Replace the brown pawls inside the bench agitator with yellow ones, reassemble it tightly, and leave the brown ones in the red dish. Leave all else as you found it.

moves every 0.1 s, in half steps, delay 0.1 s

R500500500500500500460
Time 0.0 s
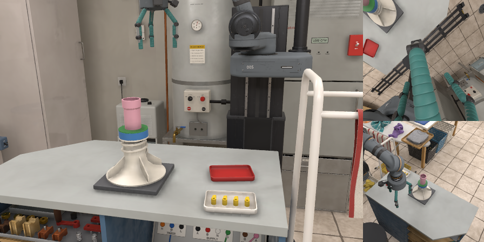C516 R475522555500600500403500523128e532436545

R496504479500502500460
R490512448500506500460
R486518422500508500460
R483522406500508500464
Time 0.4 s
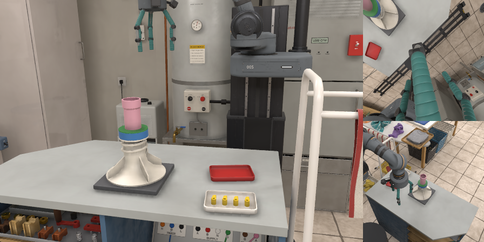C516 R473524545501600500404501527108e530437542

R484522402500506500500
R484522402499508502500
R483522404499508502500
R483522404499508502500
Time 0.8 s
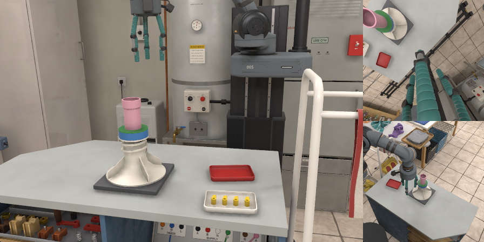C516 R470529527501600500405501532080e527440535

R483522401499508502500
R483522401499508502500
R483522404497506503500
R482524405497506503500
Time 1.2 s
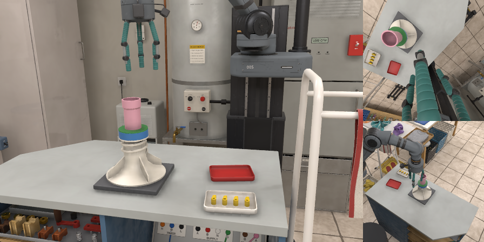C516 R466534502501600501408500539080e519447523

R482528405499508502500
R483534406499508502500
R484538415496508502500
R486540429496508502500
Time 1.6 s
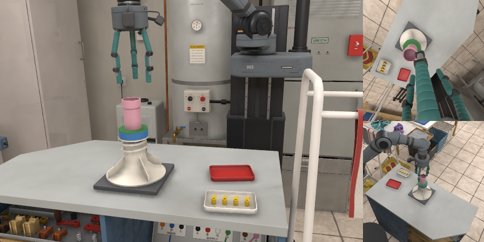C516 R463541482501600501410500544080e513457511

R489528453
R494512482499502502500
hold
hold
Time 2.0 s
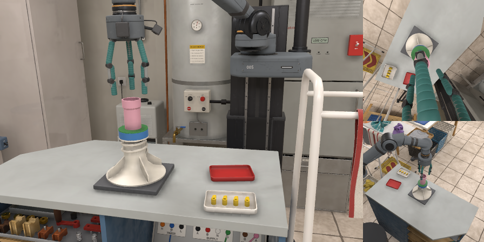C516 R462545476501600501411500546080e510461507

hold
R498500499
R500504497499500502492
R502516494
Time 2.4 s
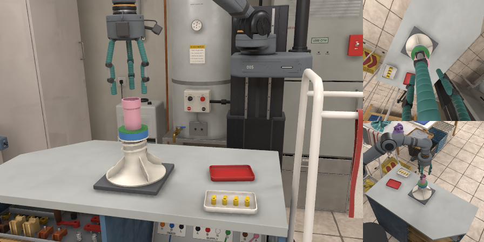C516 R462546476500600500411500546079e511461508

R503528493500500500500
R501536493
R501538496e500522490
R501540498
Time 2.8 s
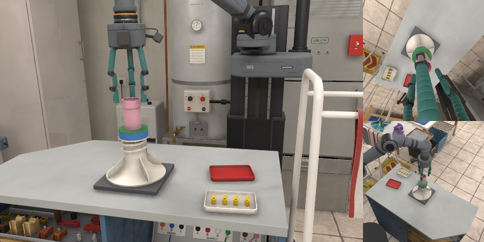C516 R462552475500600500411500546072e510463506

R501536498
R500520500
hold
hold
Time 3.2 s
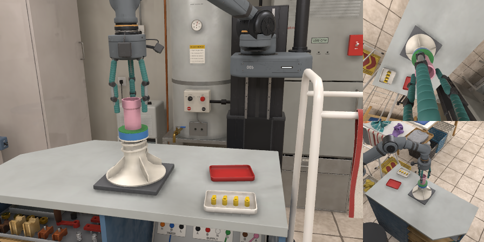C516 R462558474500600500411500547072e510467505

hold
R500500500500500500474
hold
hold
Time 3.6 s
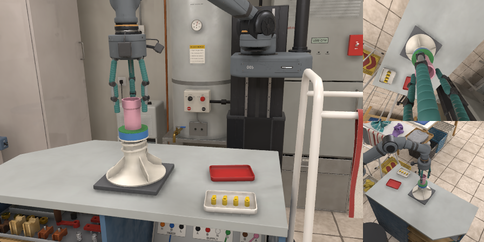C516 R463558474500600500411500547067e510467505

hold
hold
hold
hold
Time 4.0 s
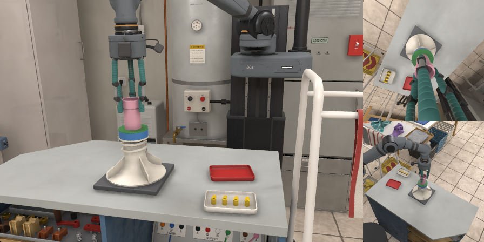C516 R462558474500600500411500547052e510467505

R500500500500500500493
R500496500500500500504
R500482500
R500462500
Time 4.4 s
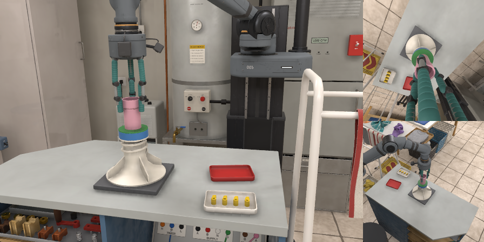C516 R462557474500600500411500547052e510467505

R500436500
R502418504
R504422514
R510442529
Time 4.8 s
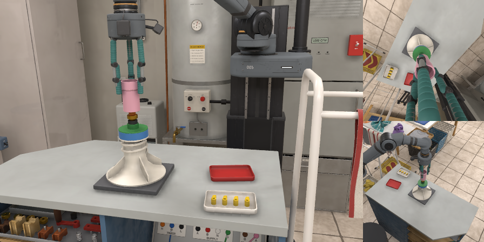C516 R463541476499600500411499546052e512459508

R521470556
R531492579
R533504589
R532510585
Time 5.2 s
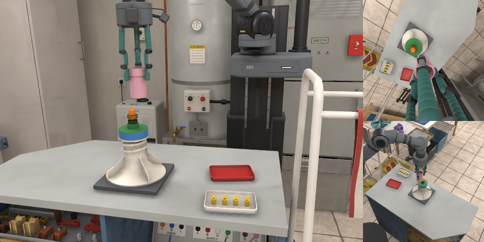C516 R467537489499600499411500546052e518452514

R528526574
R524542563
R518558551
R514572540
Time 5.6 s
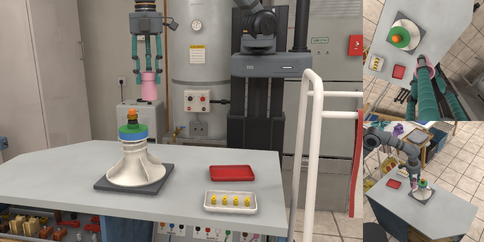C516 R473546505500600500411500546052e524447523

R510588529
R508600522
R506606521e470548496
R508606519e467556496
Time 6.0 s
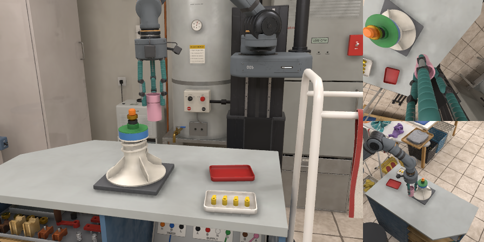C516 R475568511501600500411500547052e518455523

R507604516e464560497
R506604515
R502596510
R502580504
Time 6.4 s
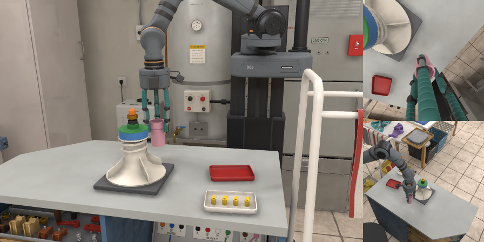C516 R477590514500600500412500547052e510468522

R502556501
R500530500
R500512500
hold
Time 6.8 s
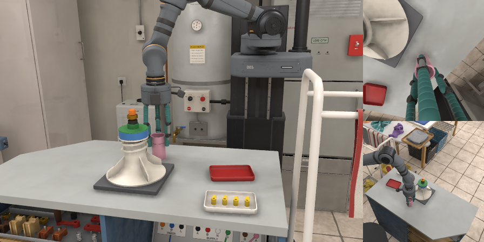C516 R477598514500600500412500547052e507474522

hold
R498500499
hold
R500500500
hold
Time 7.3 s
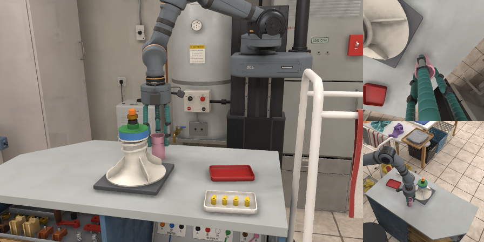C516 R477598514500600500411500547052e507474522

R500500500500500500520
R500500500
hold
hold
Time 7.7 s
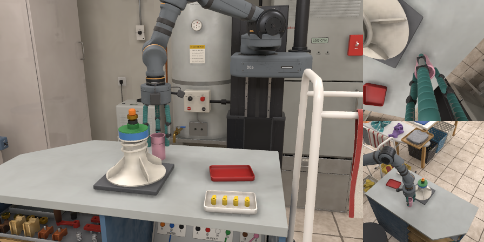C516 R477598514500600500412500547064e507474522

hold
hold
R500498500
R500480500
R500456500
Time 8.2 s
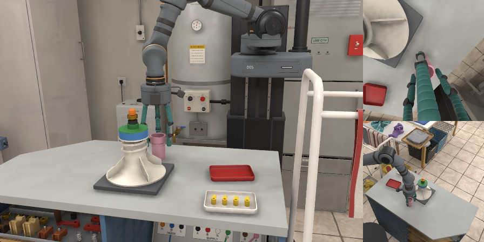C516 R477598514500600500412500547072e507474522

R500426500
R500404497500502500500
R498394490498520499500
R492394481500542497500
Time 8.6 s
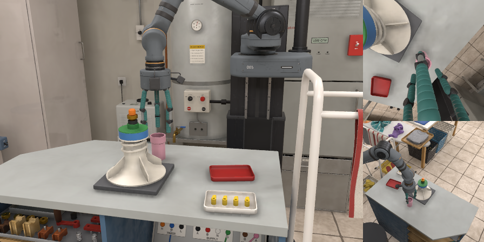C516 R477583514499600500412499547072e513463523

R489406473501560498500
R488416467501574498500
R486428460498580499500
R483442455500582500500
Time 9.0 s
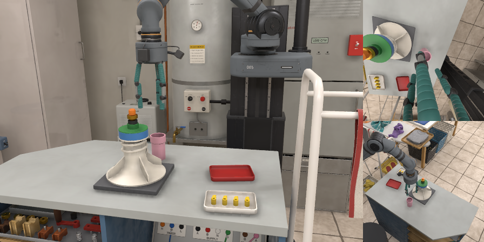C516 R474560507499600500446500584072e522452522

R479458447501580498500
R476468437498580499500
R474480430498582499500
R472490423500582500500
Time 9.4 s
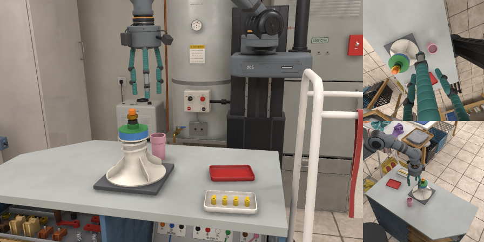C516 R471551497500600500496500600072e520454517

R470496419499578502500
R469502418499576502500
R476518437499560502500
R485534462499538502500
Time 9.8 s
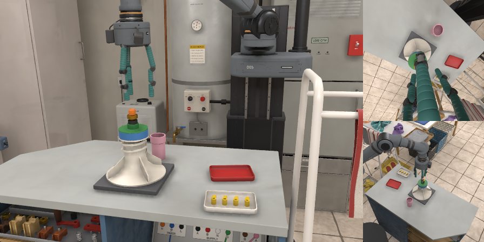C516 R464550480500600501555499584072e514463508

R493526484497518503500
hold
hold
hold
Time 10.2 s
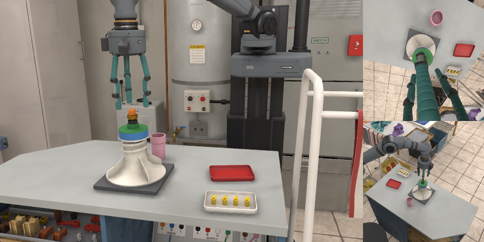C516 R463555475500600501569500573072e512468505

R498520499500500500464
R500538500
R500528500
R500508500
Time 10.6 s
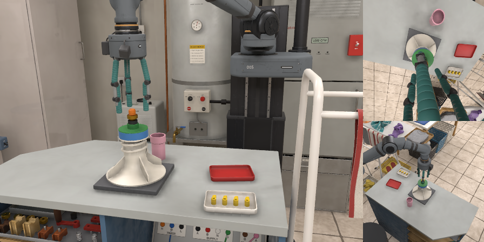C516 R462559475500600500569500573068e511469504

hold
hold
hold
hold
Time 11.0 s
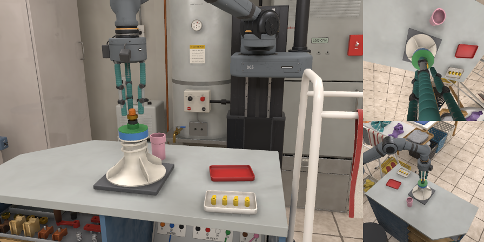C516 R462560475499600500569500573036e511470504

hold
R500500500498500499475
hold
hold
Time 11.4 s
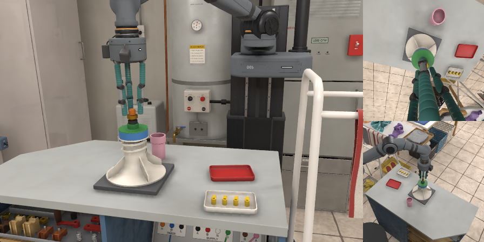C516 R462560475500600500569500573033e511470504

hold
hold
hold
hold
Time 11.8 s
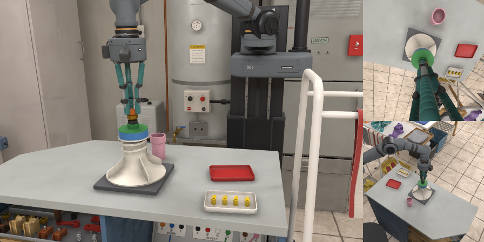C516 R463560475500600500569500573019e511470504

hold
R500494500
R499486502
R500476500
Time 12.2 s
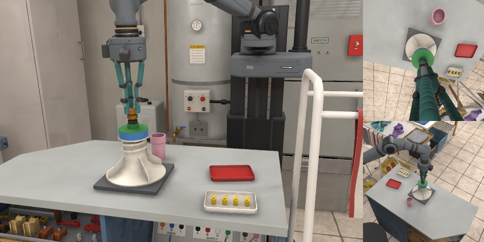C516 R462558475500600500569500573019e511469505

R503468500
R513464503
R532466508e532476505
R558476514
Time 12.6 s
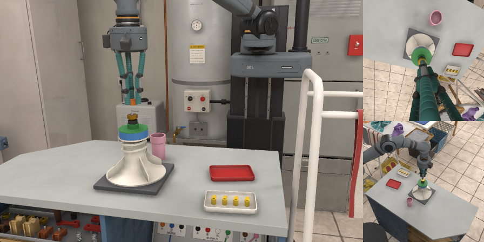C516 R464552475500600499569501573019e513466506

R583490518503500500500
R592504520
R587514519
R576524518
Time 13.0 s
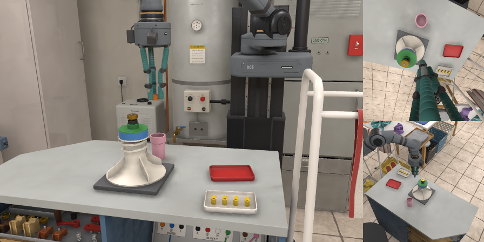C516 R482551479499600499569501573019e528458508

R563536515
R552550512
R541562510
R532578508
